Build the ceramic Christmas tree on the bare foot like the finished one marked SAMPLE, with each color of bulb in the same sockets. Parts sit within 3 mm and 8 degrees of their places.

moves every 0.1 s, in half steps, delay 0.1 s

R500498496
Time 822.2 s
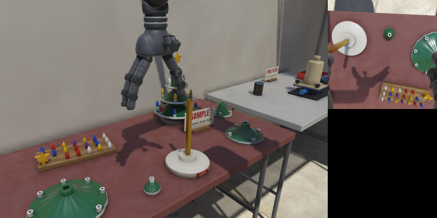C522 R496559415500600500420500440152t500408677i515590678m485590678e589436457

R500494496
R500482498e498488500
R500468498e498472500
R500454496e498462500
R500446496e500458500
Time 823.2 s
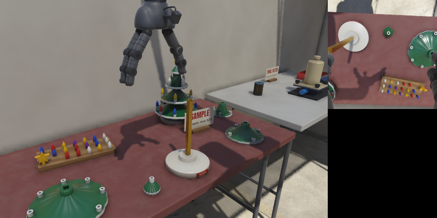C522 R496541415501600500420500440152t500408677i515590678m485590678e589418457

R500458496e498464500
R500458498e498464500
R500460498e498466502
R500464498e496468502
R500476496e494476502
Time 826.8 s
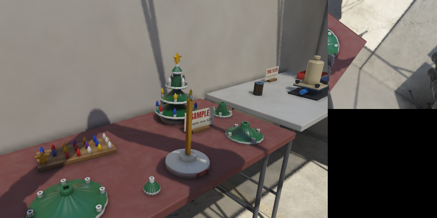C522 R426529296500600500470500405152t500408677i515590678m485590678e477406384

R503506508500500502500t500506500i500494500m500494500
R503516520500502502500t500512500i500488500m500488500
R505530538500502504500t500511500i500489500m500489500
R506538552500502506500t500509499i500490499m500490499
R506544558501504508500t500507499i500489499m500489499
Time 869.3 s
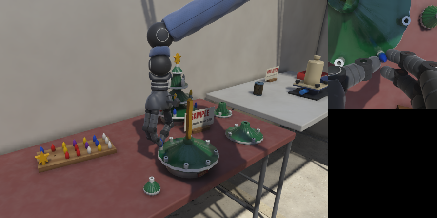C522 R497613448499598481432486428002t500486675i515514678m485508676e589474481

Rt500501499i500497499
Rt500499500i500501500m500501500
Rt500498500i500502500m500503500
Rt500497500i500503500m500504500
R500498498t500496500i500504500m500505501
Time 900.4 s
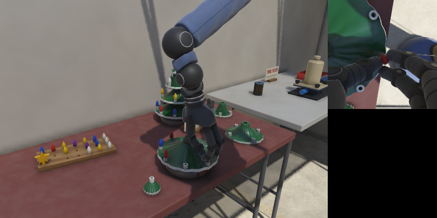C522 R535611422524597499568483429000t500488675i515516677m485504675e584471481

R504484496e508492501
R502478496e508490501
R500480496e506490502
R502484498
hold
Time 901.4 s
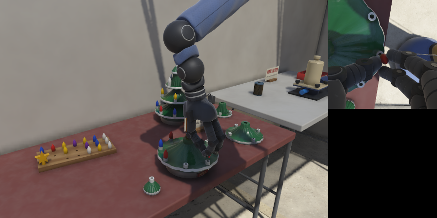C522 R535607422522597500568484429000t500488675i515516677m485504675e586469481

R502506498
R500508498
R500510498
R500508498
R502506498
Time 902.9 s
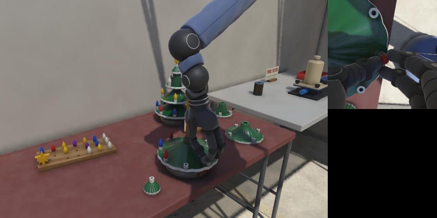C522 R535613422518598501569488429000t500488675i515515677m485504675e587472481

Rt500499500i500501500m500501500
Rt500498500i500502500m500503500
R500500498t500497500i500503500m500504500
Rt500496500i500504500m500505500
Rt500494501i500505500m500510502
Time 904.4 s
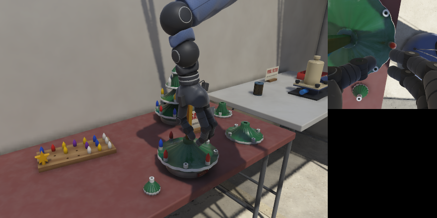C522 R522596426518598500568488428019t500479676i515520678m485520678e582465481

R396512532e427504487
R398514532500502500500e429506485
R398514536e424504482
R399516538500502502500e424506480
R399518540500502502500e432512479
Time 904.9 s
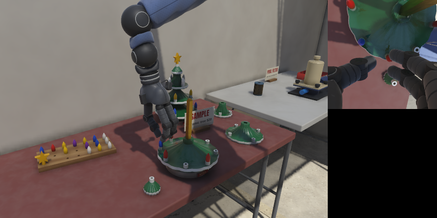C522 R494600436519598498567485427019t500479676i515520678m485520678e561465477

R401516543500502502500e432514477
R403514547500502502500e428512473
R403514549500502502500e428510469
R406516551500502502500e425514465
R408518553500502502500e421520462
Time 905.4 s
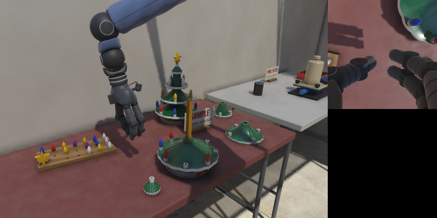C522 R468606450519598496565484426019t500479676i515520678m485520678e542468470

R408516557500502502500
R410516559500502502500
R412516559500502502500
R414516559502502502500
R420516554502502502500
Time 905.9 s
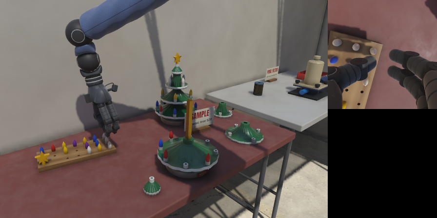C522 R446610464519598494564482425019t500479676i515520678m485520678e524473460

R429518549e397540413
R445520538502502502500e409542414
R462522525
R485520511
R498508502
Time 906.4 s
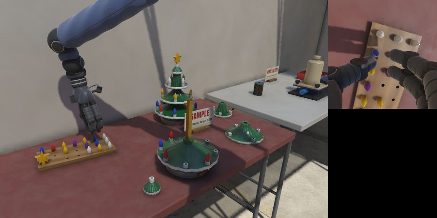C522 R428616477519598493562482424019t500479676i515520678m485520678e503482441

hold
hold
R504498496
R504510494
R504524494
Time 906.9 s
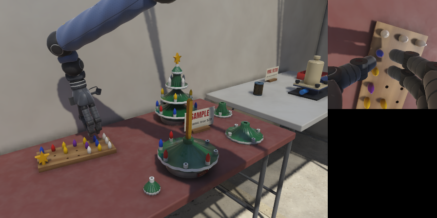C522 R427618477518598494562483424019t500479676i515520678m485520678e502483440

R504534494
R504532496
R506520498t500503499i500498499m500497499
R506510496t500502500i500498500m500498500
Rt500502500m500498500
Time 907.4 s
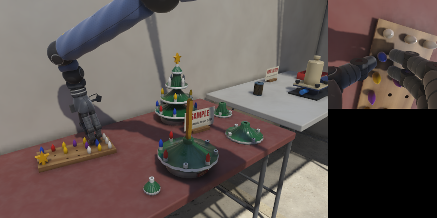C522 R427625477518598494562483424016t500480676i515519677m485519678e499490436

Rt500504499i500497499m500497499
Rt500507498i500494498m500494498
Rm500494498
Rt500504499
Ri500495499m500497499
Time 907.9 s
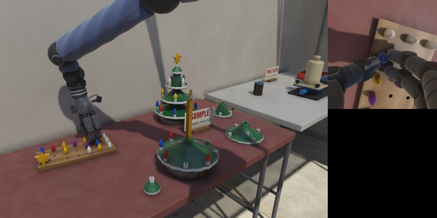C522 R427626477518598494562484424006t500486674i515516677m485513676e499490436

R508494493t500503499
R506474496
R508450497t500504499
R518432499t500501500i500497499m500501501
R538432499500502498500
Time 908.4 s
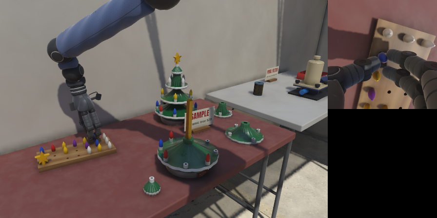C522 R428620477518598494563484424005t500486675i515515677m485511676e504483442

R566446503498504498500t500502500i500496499m500500501
R593464505498504500500t500504499i500495499m500499500
R607478508498506500500t500505498i500495498m500498499
R611486506500506498500
R611488504500506498500t500506498i500493498m500498499e592482555
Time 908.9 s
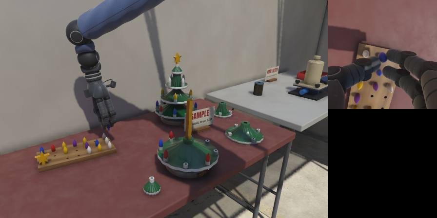C522 R448610478518598493560484421004t500486675i515515677m485510676e529472463

R610486502498506500500m500498500
R612486498498506500500t500505499
R612488494498506498500
R611488488498506498500t500505498i500492497m500499500
R609488484498506498500t500506498m500499500
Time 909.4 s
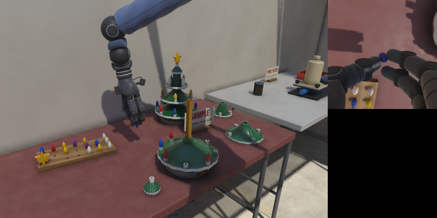C522 R474608478518598493556484419003t500487675i515515678m485509676e553468474

R609488480500506498500m500499500e592490525
R607486476500506500500
R608486472498506500500
R608488470498506498500
R604492468498504498500
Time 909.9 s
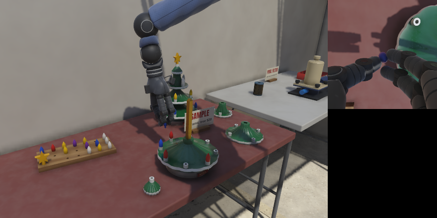C522 R503605472517598492552484416002t500487676i515515678m485508676e582465481

R594494471500504498500
R571504479500504498500
R543514487e526500500
R519514493
hold
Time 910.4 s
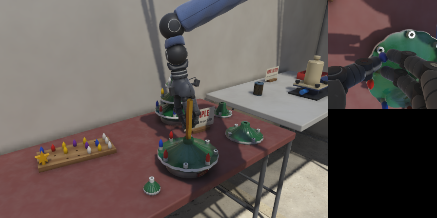C522 R524606465517598491549484414002t500487676i515515678m485507676e601465482

hold
hold
R500498498504500502500
R498500496506500504500
R498504496506500504500
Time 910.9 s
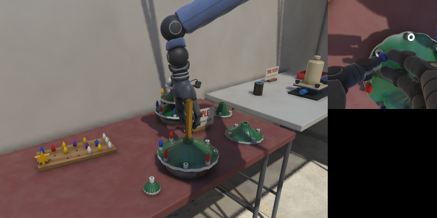C522 R525607466517598492549484414002t500487676i515515678m485507676e601465482

R500506498
R500508498
R500508498
R502506498
R502506498
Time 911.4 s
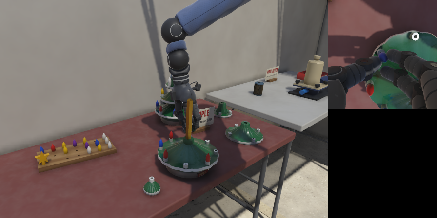C522 R524609466516599494549487414002t500487676i515515678m485507676e600466482

R502506498
R500508498
hold
hold
R502496496
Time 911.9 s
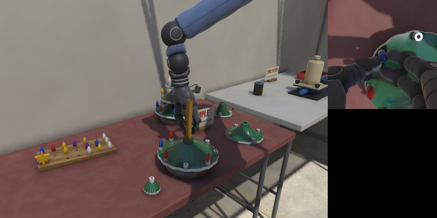C522 R524612466516599494549487414002t500487676i515515678m485507676e599467482

hold
hold
R502500498
R502502498
R502502498
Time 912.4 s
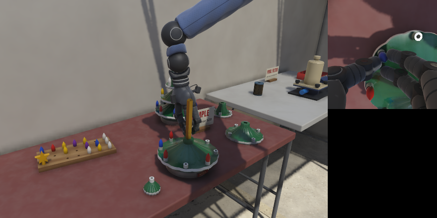C522 R524612466516599494549487414002t500487676i515515678m485507676e599467482

R500500498t500505498i500493498m500499500
R500500498t500502499i500498499m500499500
Rt500499500i500501500m500501500
Rt500498500i500502500m500503500
Rt500496500i500503500m500505500
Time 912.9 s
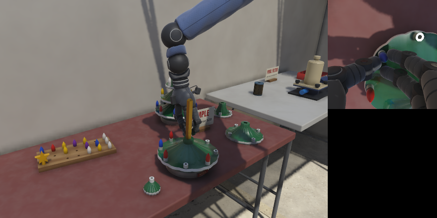C522 R524613466516599494549487414003t500486676i515517678m485507676e599467482

Rt500495500i500504500m500505500
Rt500494500i500504500m500508501
Rt500496501i500501500m500508502
R502492498
R502472498m500504501
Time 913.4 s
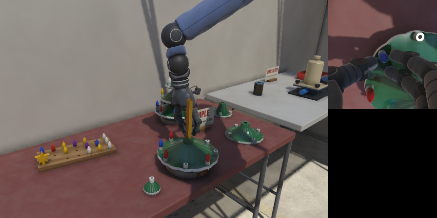C522 R524613466516599494549487414017t500480676i515521678m485517677e599467482

R500452498t500499500
R494438496
R484436495
R452454498500498498500e456486501
R422480500498496498500
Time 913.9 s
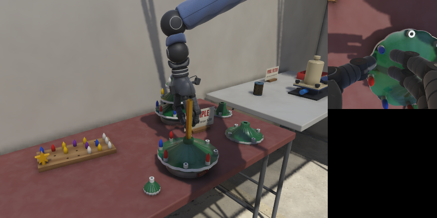C522 R521600465515599494549488414019t500479676i515520678m485520678e599464482

R400500499498494498500
R396510498500494498500
R396516498500494500500
R398516498500494502500
R400516499500494502500e392512476
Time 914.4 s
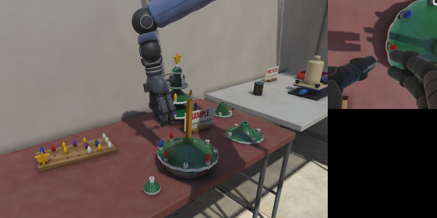C522 R495603467517598493553485417019t500478676i515520678m485520678e572465479

R398516498500494502500e389512470
R396516498500494500500e389514462
R398518498500494500500e393518458
R398516498500494502500
R398514500500494502500
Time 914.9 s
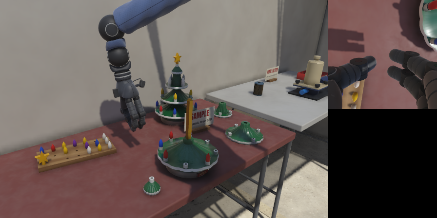C522 R467608467518598493557484420019t500478676i515520678m485520678e543469470

R396514500500494502500
R398516498502494502500
R402518497502496502500
R410520499502496502500
R438524499502496500500
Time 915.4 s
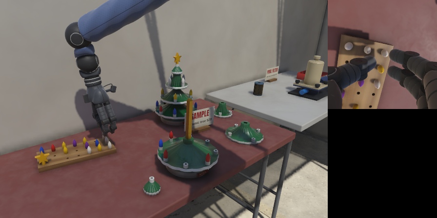C522 R442613468518598493561483423019t500478676i515520678m485520678e521474458

R468524498
R490514499
R502502498500500502500
hold
hold
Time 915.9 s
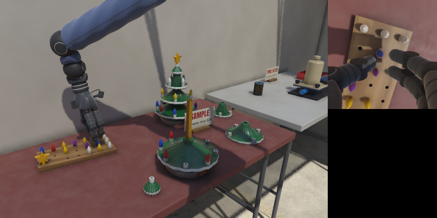C522 R432618468518598493562483424019t500478676i515520678m485520678e510480449

R500510496
R500524494
R502532494
R502530498502498502500m500501500
R504522500t500503499i500498499m500499499
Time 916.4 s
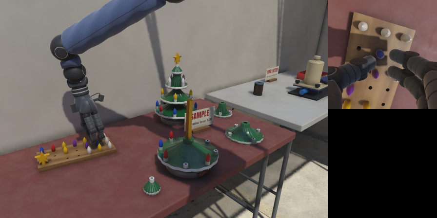C522 R432622468518598493562483424019t500478676i515520678m485520678e509483447

R504510498500500502500t500502500i500498500m500498500
Rt500502500
Rt500504499i500497499m500497499
Rt500507497i500494498m500494498
Rt500504499i500496499m500497499
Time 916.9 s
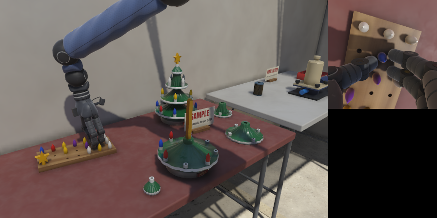C522 R432626468517598494563484424012t500483675i515517677m485517677e509485447

Rt500504499i500496499m500497499
R504492496m500498500
R504472496t500504499i500496499m500497500
R504450496e496472504
R515432491t500504499i500495499
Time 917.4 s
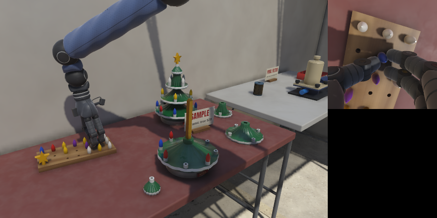C522 R432624468517598494563484424006t500486674i515516677m485513676e510484447

R530432478i500494499m500498500
R557448460500500498500t500504499
R578466442i500493498
R589480435t500505499m500499500
R589484431
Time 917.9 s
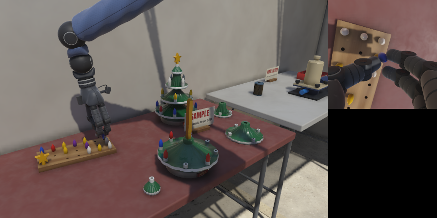C522 R445610458517598495563485424004t500486675i515515678m485510676e528471462

R591488431i500493497m500499499e561490536
R591490431t500506498i500492498m500498500
R591488431
R591490431i500492497
R591490433i500491497
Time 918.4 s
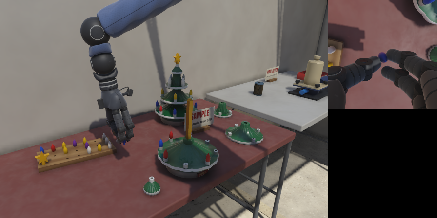C522 R466608442517598495563485424003t500487675i515515678m485509676e542469470

R593490433e550500520
R594490437e554500520
R596488439e551500518
R600488446
R603490454
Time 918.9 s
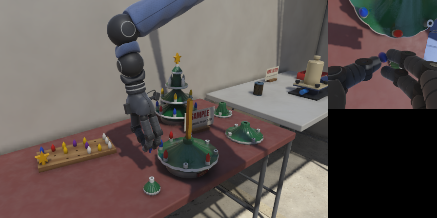C522 R493605424517598495563485424002t500487676i515515678m485508676e561468477

R602492468
R597496481e569500517
R573508489
R544516493
R518512497
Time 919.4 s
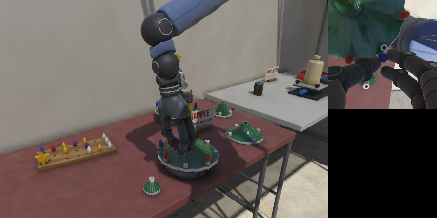C522 R516605417517598494563484424002t500487676i515515678m485508676e575469480

hold
R500498498
hold
hold
R500500496502502498500
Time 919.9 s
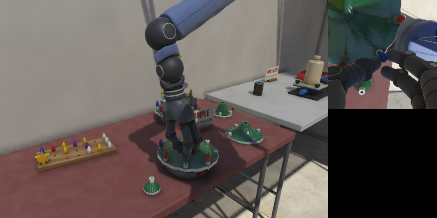C522 R517607417518598494563484424002t500487676i515515678m485508676e575470480

R498502496
R498506496502500498500
R500506498
R502508496
R502508496
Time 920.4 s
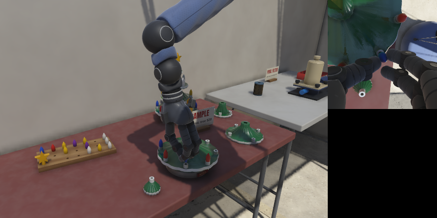C522 R517608417519598495562483424002t500487676i515515678m485508676e573471479

R502508498
R502506498
R502508498
R500508496
hold
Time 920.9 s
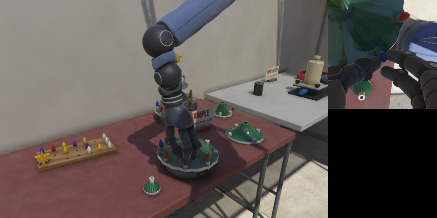C522 R517612417519598495562483424002t500487676i515515678m485508676e571472479

hold
hold
R502500498
R502504498
hold
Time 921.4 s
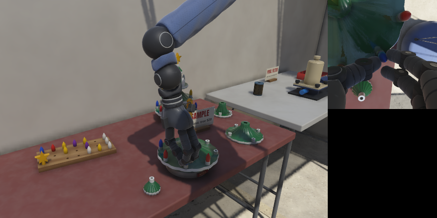C522 R517612417519598495562484424002t500487676i515515678m485508676e571472479

R502502498t500505499i500493498
Rt500502499i500498499
Rt500499500i500501500m500501500
Rt500498500i500502500m500503500
Rt500496500i500503500m500504500
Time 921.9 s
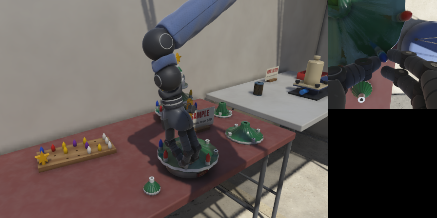C522 R517613417519598495562484424004t500486676i515517678m485509676e571473479

Rt500495500i500504500m500505500
Rt500495500i500504500m500507501
Ri500501500m500507502
R500492498t500498501m500506502
R500474498
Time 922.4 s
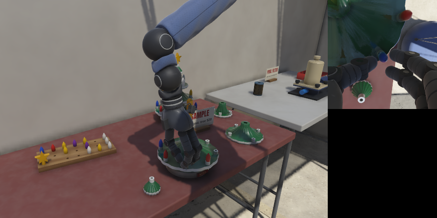C522 R517613417519598495562483424016t500480676i515521678m485517677e571473479

R500452498
R494434500500502500500e514468505
R482432501500506500500
R453452512500512500500
R425478520498518500500
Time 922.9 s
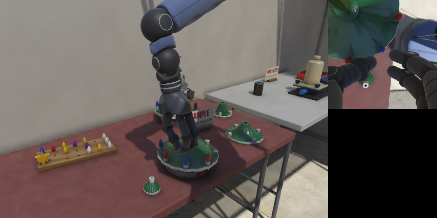C522 R512599418518598494559484421018t500479677i515520678m485519678e573467480

R406496525498524500500t500499500
R400506526498526500500e445504486
R398510526498526502500e443506484
R398508526498526504500e447510484
R400510528500526504500e447512482
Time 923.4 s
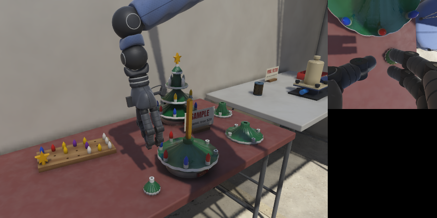C522 R485601426516598487539482410019t500478677i515520678m485519678e559468476

R398510528500526504500e444514480
R398510528500526504500e444518478
R400510528498528504500e440520476
R400508526498528504500e438514473
R400510526500526504500
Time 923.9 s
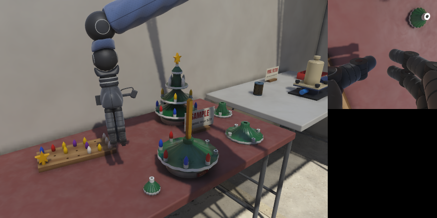C522 R458605434511598482516481403019t500478677i515520678m485519678e543471470

R398510526500526504500
R400512528500526504500
R400510528500526504500
R400508526502526504500
R400510526502528504500e426524447
